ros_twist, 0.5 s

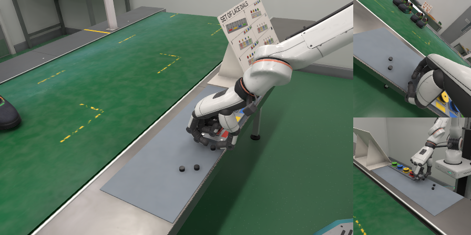R 570 282 6, 0 0 -100, 97 23 0, 9, tips 25 45 154, 25 88 157, 9 62 105, -14 57 94, -30 55 85. Camera 183 839 551, 57 -61 -55, -76 -65 -6

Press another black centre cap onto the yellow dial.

twist: {linear: {x: 0.000, y: 0.000, z: -0.006}, angular: {x: 0.00, y: 0.00, z: 0.00}}
gripper: {position: 0.000}
thumb: {thumb_x: -0.002, thumb_y: 0.006, thumb_z: 0.000}
index: {index_x: 0.000, index_y: -0.013, index_z: 0.000}
middle: {middle_x: 0.000, middle_y: 0.000, middle_z: 0.000}
ring: {ring_x: 0.000, ring_y: 0.000, ring_z: 0.000}
little: {little_x: 0.000, little_y: 0.000, little_z: 0.000}
